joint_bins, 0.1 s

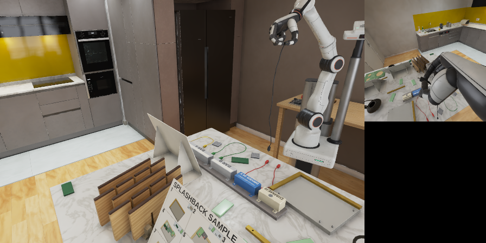R joints 38 -18 63 -15 104 6, 429 -126 681, 53 35 -77, 55 -83 0, 0, tips 24 51 154, 26 80 157, 9 64 89, -14 61 79, -31 59 72. Torso joints 491. Base. Camera 1623 164 795, -72 -57 -40, -60 80 -4

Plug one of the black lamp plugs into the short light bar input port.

128 128 128 128 128 128 0 128 128 128 128 128 128 128 128 128 128 128 128 128 128 128 128 128 128 128
